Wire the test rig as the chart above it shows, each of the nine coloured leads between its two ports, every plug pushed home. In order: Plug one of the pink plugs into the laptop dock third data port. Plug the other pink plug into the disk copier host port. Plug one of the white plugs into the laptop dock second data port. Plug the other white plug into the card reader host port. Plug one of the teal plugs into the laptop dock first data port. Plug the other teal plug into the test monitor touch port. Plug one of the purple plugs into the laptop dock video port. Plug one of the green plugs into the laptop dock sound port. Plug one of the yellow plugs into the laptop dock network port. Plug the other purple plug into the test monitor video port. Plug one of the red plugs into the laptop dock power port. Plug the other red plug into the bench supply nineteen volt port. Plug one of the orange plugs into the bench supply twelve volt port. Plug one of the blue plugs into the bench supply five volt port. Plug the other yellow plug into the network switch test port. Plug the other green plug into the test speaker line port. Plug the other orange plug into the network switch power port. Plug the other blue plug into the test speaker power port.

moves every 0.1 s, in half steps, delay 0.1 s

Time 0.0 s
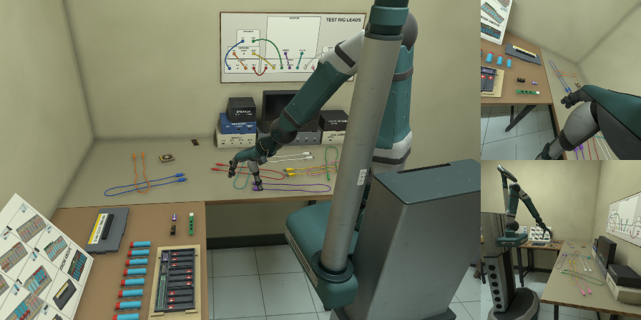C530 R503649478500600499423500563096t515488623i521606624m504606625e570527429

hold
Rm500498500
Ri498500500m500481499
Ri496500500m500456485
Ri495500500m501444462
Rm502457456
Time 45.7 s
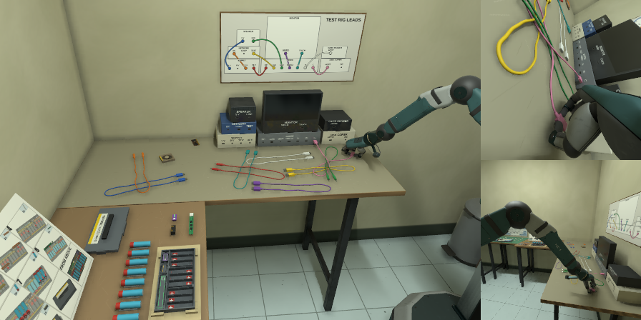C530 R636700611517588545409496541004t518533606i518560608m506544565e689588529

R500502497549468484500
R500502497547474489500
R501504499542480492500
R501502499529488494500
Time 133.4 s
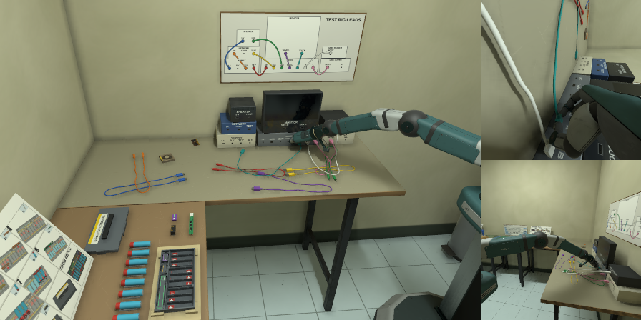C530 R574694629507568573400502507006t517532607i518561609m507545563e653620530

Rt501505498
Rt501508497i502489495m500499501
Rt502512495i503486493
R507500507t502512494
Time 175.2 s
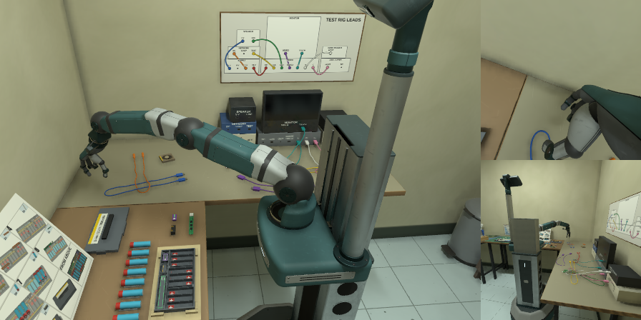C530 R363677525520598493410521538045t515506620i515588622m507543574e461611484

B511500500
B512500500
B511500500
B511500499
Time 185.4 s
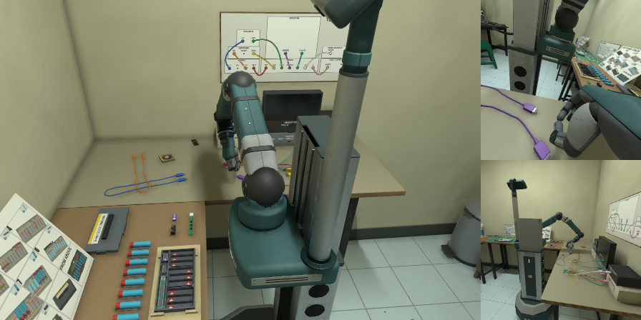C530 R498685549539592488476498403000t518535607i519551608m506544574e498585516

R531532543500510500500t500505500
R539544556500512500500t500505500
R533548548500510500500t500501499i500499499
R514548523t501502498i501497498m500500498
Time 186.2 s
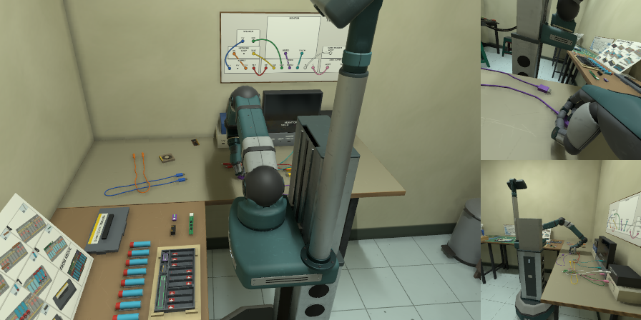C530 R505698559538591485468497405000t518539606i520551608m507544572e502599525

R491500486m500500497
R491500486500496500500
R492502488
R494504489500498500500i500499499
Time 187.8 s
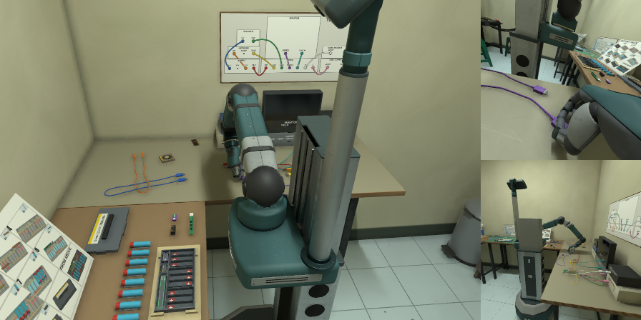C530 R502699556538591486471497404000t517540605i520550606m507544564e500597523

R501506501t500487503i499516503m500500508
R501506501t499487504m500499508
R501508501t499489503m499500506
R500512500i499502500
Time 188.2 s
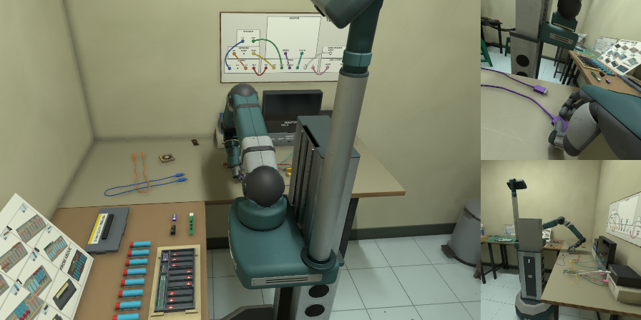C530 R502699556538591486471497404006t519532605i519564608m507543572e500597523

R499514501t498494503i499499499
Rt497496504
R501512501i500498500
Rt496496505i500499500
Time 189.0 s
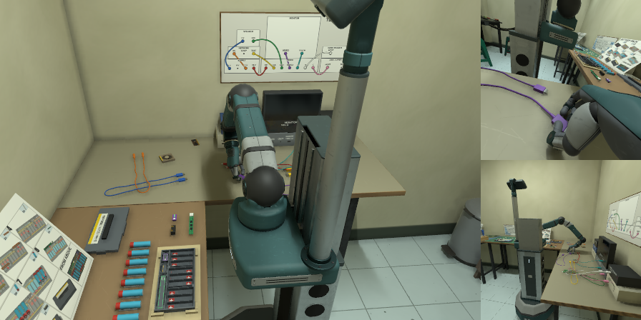C530 R502699556538591486470498404007t520532604i518564608m506544574e500597524

Rt494493504
Rt493493504
Rt493493505
hold
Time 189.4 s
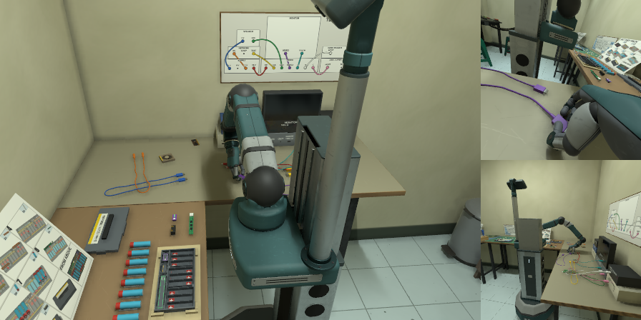C530 R502699556538591486470498405009t519531604i517565608m506544574e500597524

Rt493493504
Rt492493504
Rt492491505i500502500
Rt492490505
R499514501t492490505
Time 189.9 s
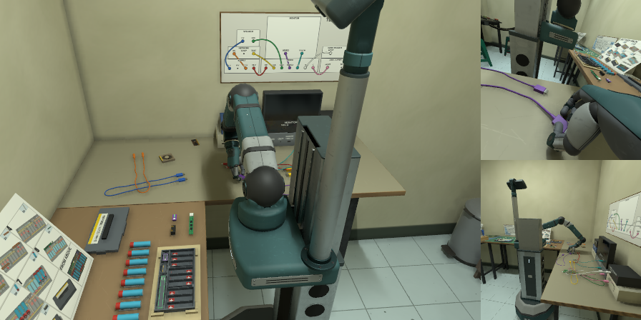C530 R503699556538591486470498405010t518530604i517566608m506544574e500597523

Rt492490504
hold
Rt493492503
hold
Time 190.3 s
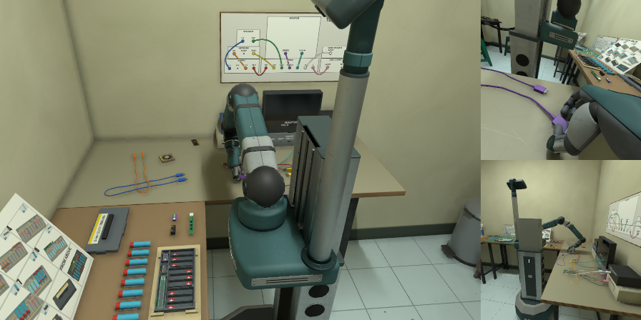C530 R503699556538591487470498405013t517527604i517567608m506544574e500597523

Rt493495502
Rt500501501
Rt502500500i500498499
Rt503504499i501495498m500500498
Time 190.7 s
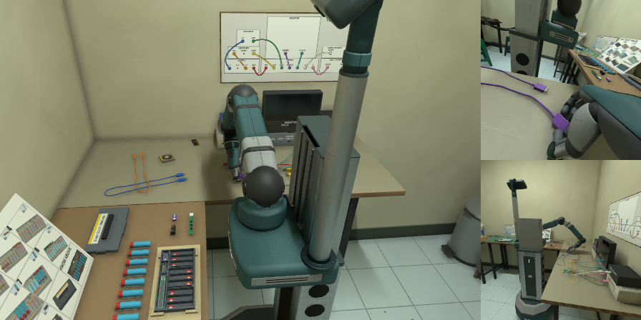C530 R502700556538591486470498405020t513521606i517567608m506544574e500598524

Rt503508498i501492497m501500497
Rt502507498i501494497
Rt501503500i499505501m500500502
Ri499508502m500499503
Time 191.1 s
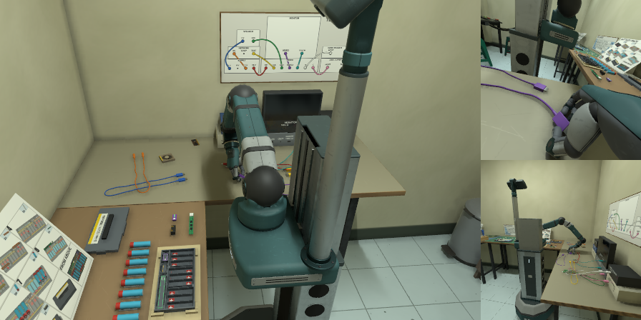C530 R502701556538591486471498404014t517524606i518562606m506544571e500598524

Rt500502501i499508503m500499504
Rt499502500i499503501
R501502499500500500500t499502500i500499500m500499502
Ri500496499
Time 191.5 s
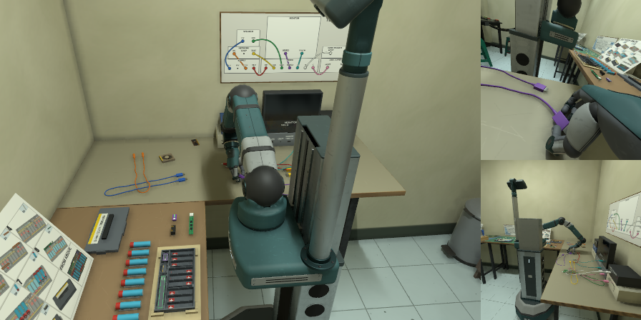C530 R502700556538591486471498404017t518525607i517570608m506544574e500598524

Ri501495499m500499500
Rt500501499i501495500
Ri501495500
Ri500495500
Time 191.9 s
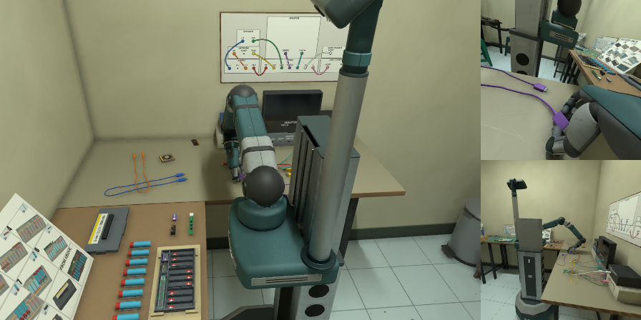C530 R502700556538591486471498404015t518525607i518565607m506544574e500598524

Rt499502499i500499499
Rt499506498i500496498m500500498
Rt500510497i502493496m500500497
Rt500511496i502491496m500500497
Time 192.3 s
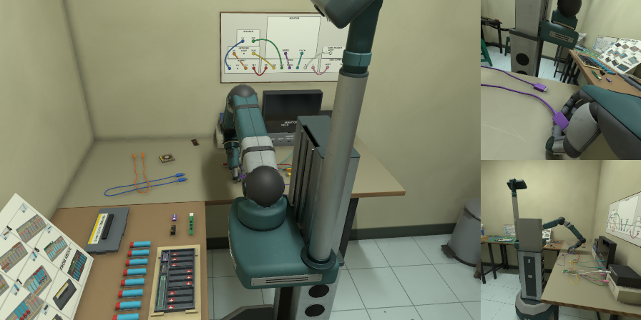C530 R502701556538591486471498404013t518526607i518563607m506544573e500598524

Rt500511496i502491496m500500497
Rt500511496i501494498m500500497
Rt499509497m500500497
Rt499509497i500496500m500500497
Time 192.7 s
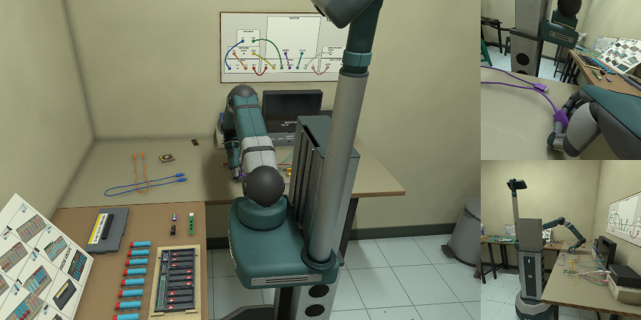C530 R502701556538591486470498404004t519531605i519556605m506545568e500598524

Rt499509496i500494499m500500497
Rt500509497i501493499m500500497
R499494499i501493498
R500474500501502499500t500509496i501492497m500500498
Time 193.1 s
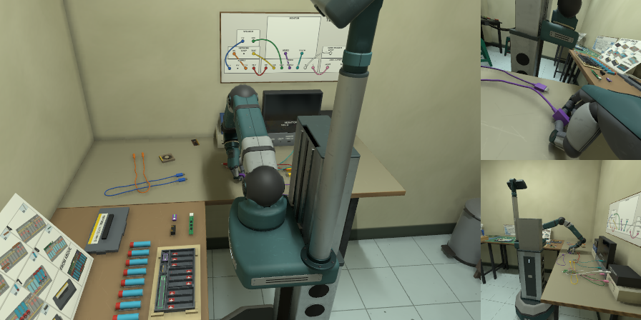C530 R503701556538591486470498404001t518534605i519555607m507545564e500598524

R500458503509510492500t501510496
R503456508530534476500i502492496
R506466511547562462500
R508476512557580457500
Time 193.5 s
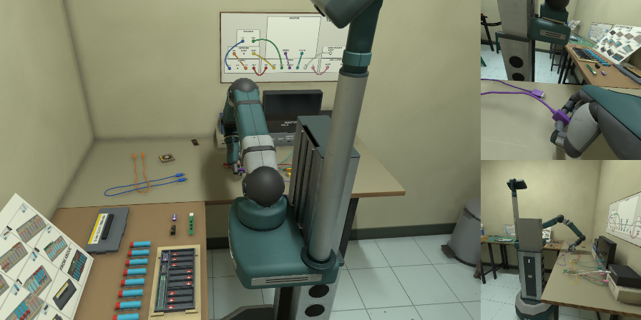C530 R503693557547588491456514411000t517535606i520555607m507545563e501592521

R508482515559590461500
R508486518559596469500
R508488518557600478500
R508488518553602485500t504510495i500492496
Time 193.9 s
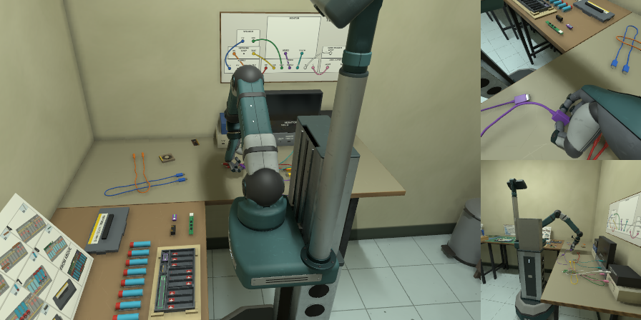C530 R505689560563577489424557467000t516535606i521555607m507545563e503579512

R505492518551604494500
R501496520551604503500
R497498519550604510500
R491502519548604518500
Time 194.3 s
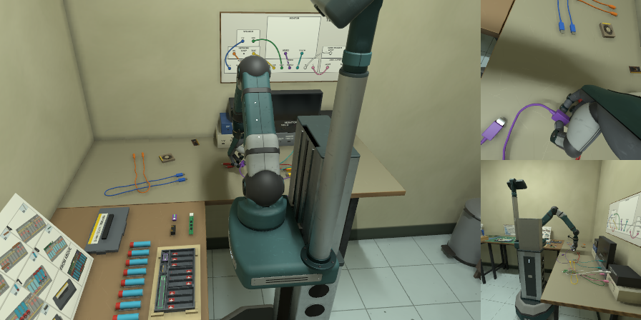C530 R505688564551582474431557545000t517535606i521555607m507545563e507569504

R487506521546602527500
R483510522545602537500
R480514522544598544500
R479516524544594553500
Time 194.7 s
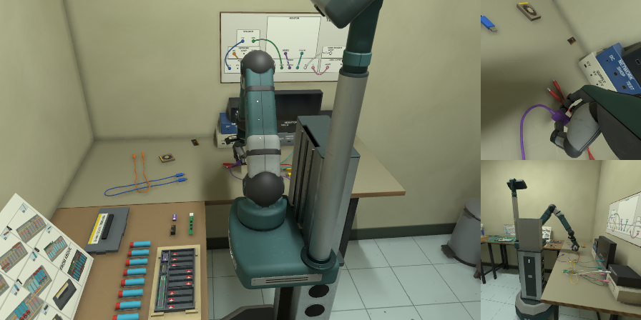C530 R501690568513597479477524594000t517535606i521555607m507545563e510564498

R486520519542584556500
R507528507533570550500
R528536493524552537500
R540536485513532519500
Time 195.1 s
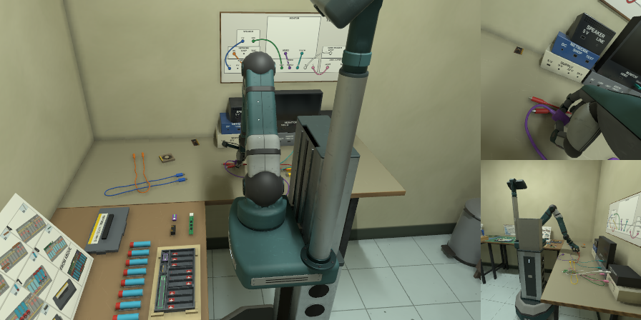C530 R499695572473596509529499596000t517535606i521555607m507545563e510566500

R543530482505516507500
R539522483501510501500
R532516485500506500500
hold
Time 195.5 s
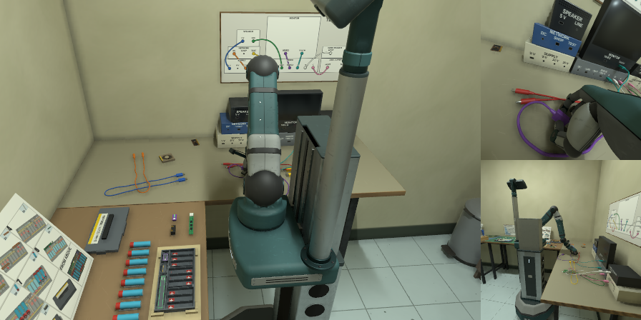C530 R506700569469594516540498591000t517535606i521555607m507545563e514569504

R507502498t504510495
hold
R501502499500500500500
hold
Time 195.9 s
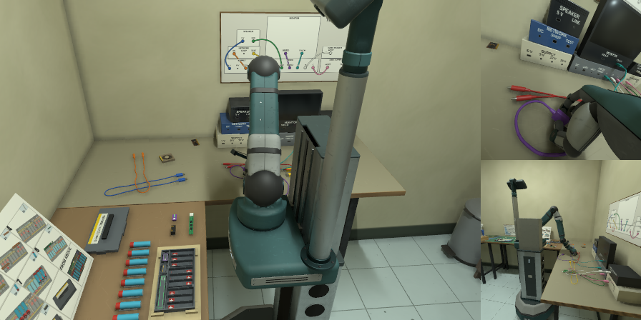C530 R508701569470594516541498591000t518535606i521555607m507545563e515570504

hold
R500500500t502507497i499494497
Rt501502499i500498499
Rt500498500i501501500
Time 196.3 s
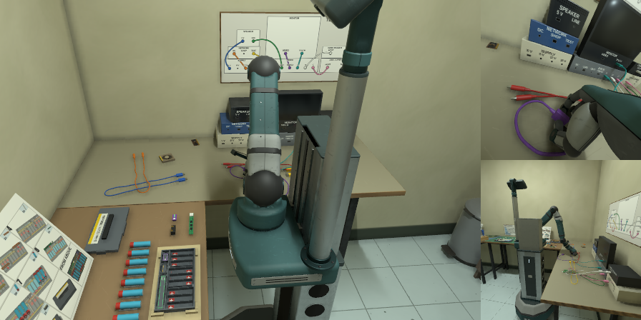C530 R508701568470594516541498591000t519535606i520555607m507545563e515570504

Rt500496500i501503500
Rt500494501i500508500m500500501
Rt498486500i499517500m500499505
Rt498491499i497514500m500499506
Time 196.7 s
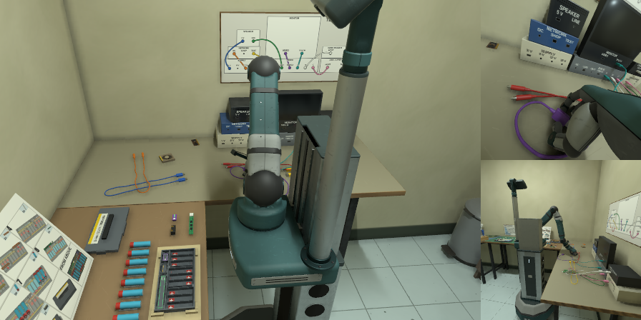C530 R508701568470594516541498591008t519530607i521561608m507545563e515570505

Rt498493499i497508500
Rt499498500m500500506
Rt500500501i499500500m500500506
Ri499500500
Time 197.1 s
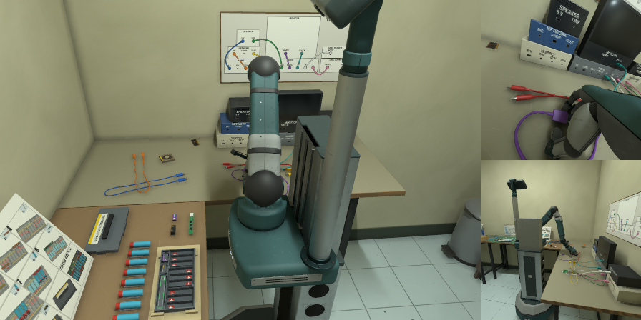C530 R508701568470594516541498591021t517521606i518572608m507544571e515570505

hold
Rt500501500
hold
hold
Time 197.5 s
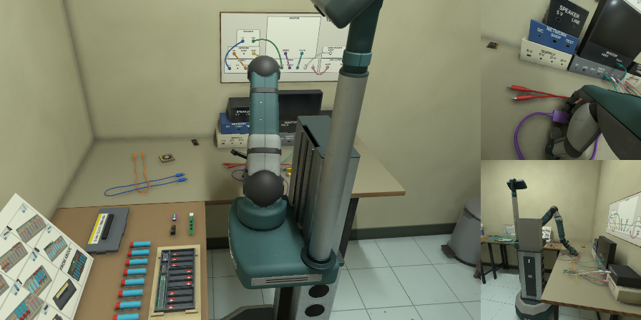C530 R508701568470594516541498591021t517522606i517572608m507544574e515570504

R499500501499490492500t500499500i500501500
R497500503496480483500
R496500504494472476500
R493500505494466473500
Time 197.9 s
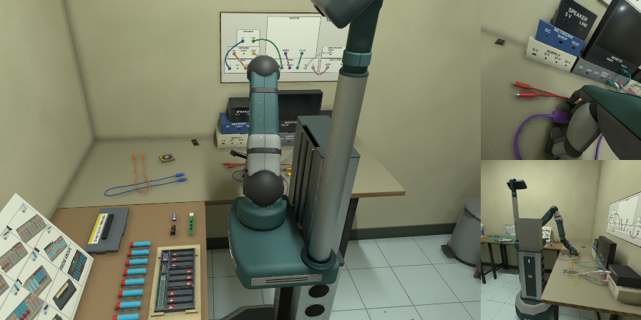C530 R508701569476596512532496595022t517522606i517573608m507544574e514569504

R490500505495462472500
R492500503495462472500t499500500
R493500505496468475500
R495500503496474480500
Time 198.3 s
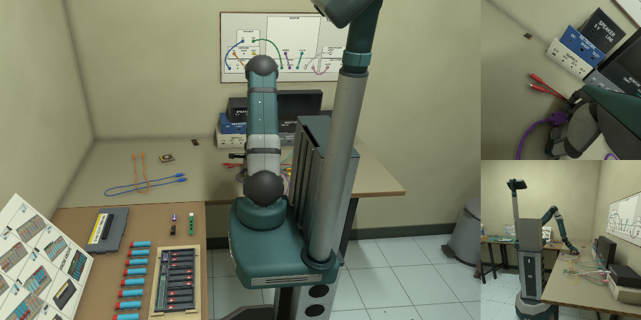C530 R507701569494600504506496600022t517521606i517573608m507544574e513569503

R496500502498486490500
R497498500500494497500
hold
R500500500500500500500
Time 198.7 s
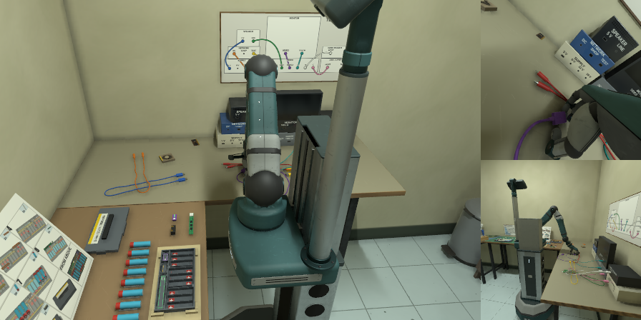C530 R507701569500600503497497600022t516521606i517573608m507544574e512569503

hold
R500500500501496496500t501505500i500495500
R499500499503484487500
R496500499509470478500t500501500i500499500
